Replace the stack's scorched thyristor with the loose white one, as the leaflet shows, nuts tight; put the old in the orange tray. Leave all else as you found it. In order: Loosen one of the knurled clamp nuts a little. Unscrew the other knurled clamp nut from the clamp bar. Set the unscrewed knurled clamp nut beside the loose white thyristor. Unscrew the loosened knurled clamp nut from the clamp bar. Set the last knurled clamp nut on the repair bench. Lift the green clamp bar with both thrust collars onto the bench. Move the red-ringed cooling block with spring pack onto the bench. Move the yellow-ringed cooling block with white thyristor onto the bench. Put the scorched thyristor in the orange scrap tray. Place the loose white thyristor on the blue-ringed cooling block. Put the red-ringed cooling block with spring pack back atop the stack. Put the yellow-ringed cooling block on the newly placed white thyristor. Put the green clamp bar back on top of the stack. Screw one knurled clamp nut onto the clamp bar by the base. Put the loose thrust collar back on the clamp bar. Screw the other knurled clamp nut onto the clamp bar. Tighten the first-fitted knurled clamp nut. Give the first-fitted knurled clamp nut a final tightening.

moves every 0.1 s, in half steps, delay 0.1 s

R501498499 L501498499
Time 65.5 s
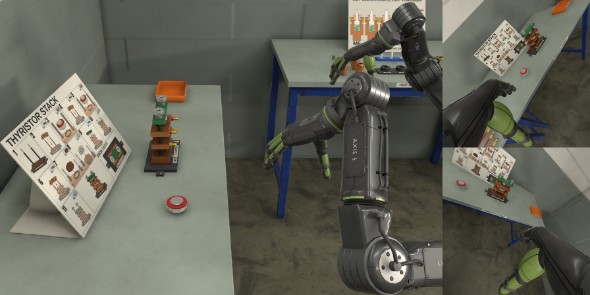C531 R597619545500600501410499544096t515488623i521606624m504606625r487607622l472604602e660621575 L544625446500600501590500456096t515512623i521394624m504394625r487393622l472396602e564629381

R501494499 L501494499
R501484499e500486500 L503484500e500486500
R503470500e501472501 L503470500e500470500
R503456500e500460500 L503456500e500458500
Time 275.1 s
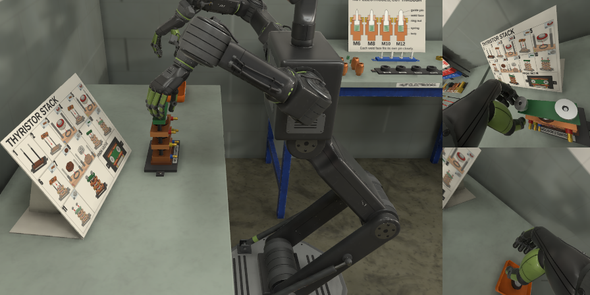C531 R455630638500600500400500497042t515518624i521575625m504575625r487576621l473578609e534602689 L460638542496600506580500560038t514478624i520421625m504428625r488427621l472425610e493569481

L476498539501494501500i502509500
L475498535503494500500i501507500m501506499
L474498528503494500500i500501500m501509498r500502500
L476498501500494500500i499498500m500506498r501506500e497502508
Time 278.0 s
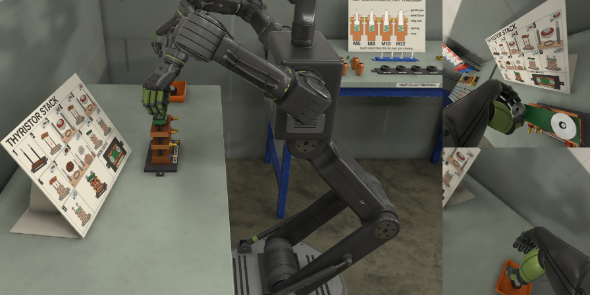C531 R455630638500600500400500497042t515518624i521575625m504575625r487576621l473578609e534602689 L457639543503600496576500565025t516473624i521432625m504434625r488439622l473437610e491570487

L500500497501584499500t503463484i498523492m501511496
L500500497501590499500t503461482i498524491m501512495
L501500499501590499500e523528414
L501500499500590500500t502461482i500525491
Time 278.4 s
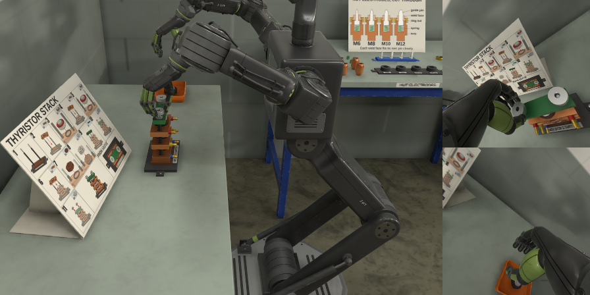C531 R455630638500600500400500497042t515518624i521575625m504575625r487576621l473578609e534602689 L457638542501600495599499511024t518473624i520432625m504434625r488439622l473437610e495574470

L501500499501592501500t501461482m501511496
L501500499503592500500e526546428
L500500500501590499500
L500500500501588499500
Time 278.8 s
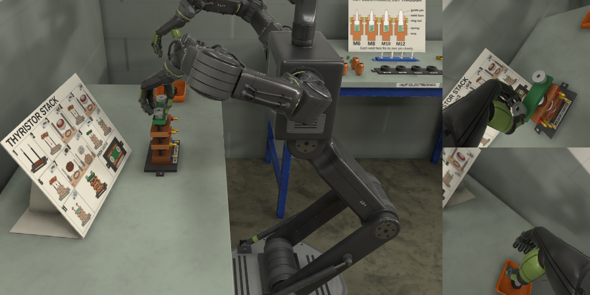C531 R455630638500600500400500497042t515518624i521575625m504575625r487576621l473578609e534602689 L458638542498600495585500447024t518472624i523433625m504434625r488439622l473437610e500583456

L500500500501588499500
L501500501503588500500e486566486
L501500501503586500500
L501502501501590499500
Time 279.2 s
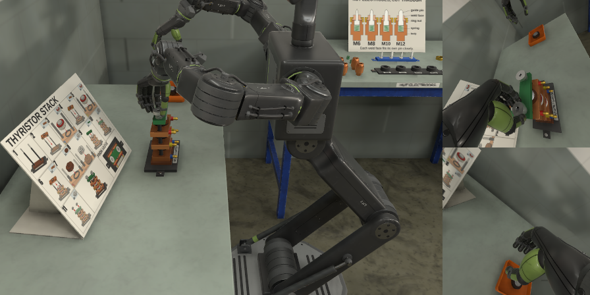C531 R455630638500600500400500497042t515518624i521575625m504575625r487576621l473578609e534602689 L457638542495600497544499410024t518473624i523433625m504434625r488439622l473437610e499592452

L501500501501586499500
L501500501501570499500t500461482
L501500501501556499500
L503500503500550500500
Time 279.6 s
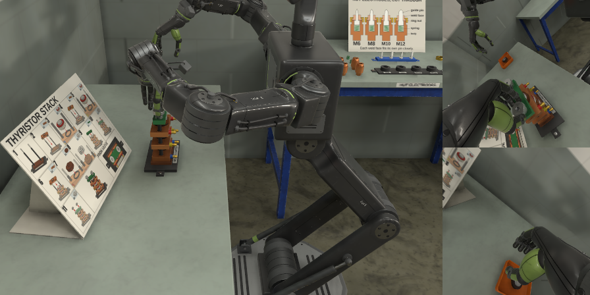C531 R455630638500600500400500497042t515518624i521575625m504575625r487576621l473578609e534602689 L457638542495600501483500401024t518473624i523433625m504434625r488439622l473437610e492602457

L503500503500548500500e475506535
L503500503500548500500
L503500503500550500500
L503500503499550499500
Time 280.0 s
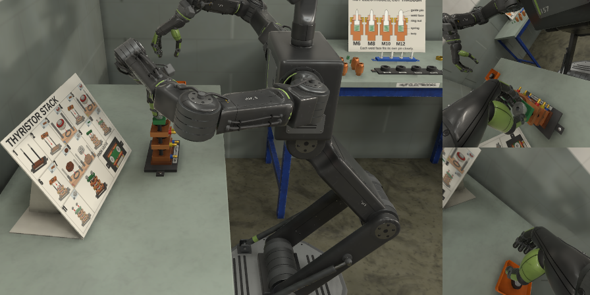C531 R455630638500600500400500497042t515518624i521575625m504575625r487576621l473578609e534602689 L457638542495600503451500413024t518473624i523433625m504434625r488439622l473437610e488604464

L503500503499546499500t499462482
L503500503500540500500
L503500503500530500500
Lt495462482i497525490
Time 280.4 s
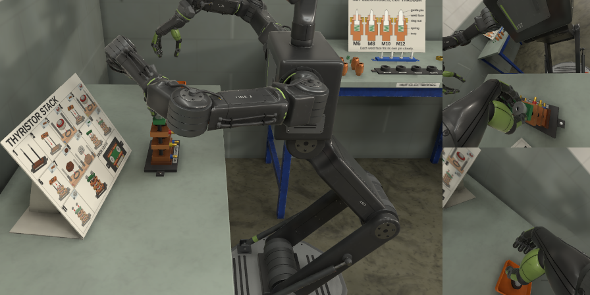C531 R455630638500600500400500497042t515518624i521575625m504575625r487576621l473578609e534602689 L457638542496600504427500431023t521472624i523433626m503435625r488439622l473437610e484605470

hold
Lt492462482i498526490
hold
R501498499 Lt495476492i499516495m501506498
L504498502t499496499i499503499m500501499e498492504
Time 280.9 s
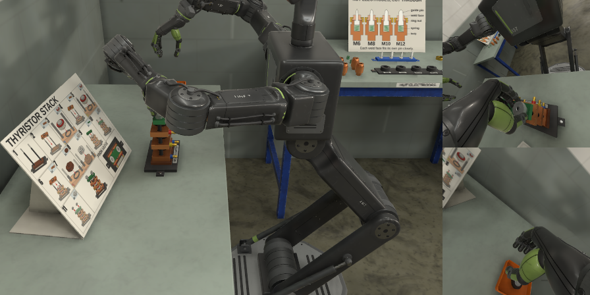C531 R455630638500600500400500497042t515518624i521575625m504575625r487576621l473578609e534602689 L457638542496600504425500434023t522472624i522432626m503436625r488439622l473437610e484605471

Lt500502500i499498500m500498500r500498500l500498500
Lt500503500i500496500m500496500r500496500l500496500
L503500500t498507500i500492500m500492500r500488500l500489500
Lt494510500i500491500m501489500r500488500l500487500
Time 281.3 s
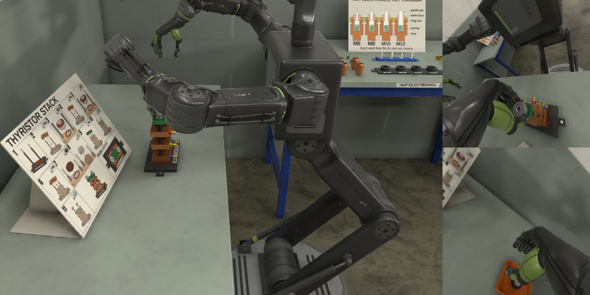C531 R455630638500600500400500497042t515518624i521575625m504575625r487576621l473578609e534602689 L457638542497600503425500434030t523476624i521429626m503433625r488436622l473434610e484604471

Lt492509500i500496500m501492501r500489500l500489500
Lt495504500
Lt498499500m500499500
Lt499498500
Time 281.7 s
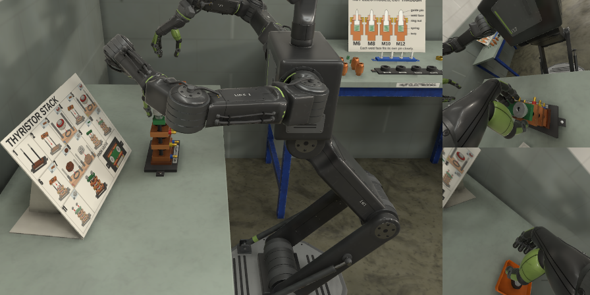C531 R455630638500600500400500497042t515518624i521575625m504575625r487576621l473578609e534602689 L457639543497600503424500435046t516485624i521423626m504423626r488424622l473422610e484604471

hold
L503498497500488500500
L503498497500456500500
L503498497501430501500
L504496496501420501500e537486440
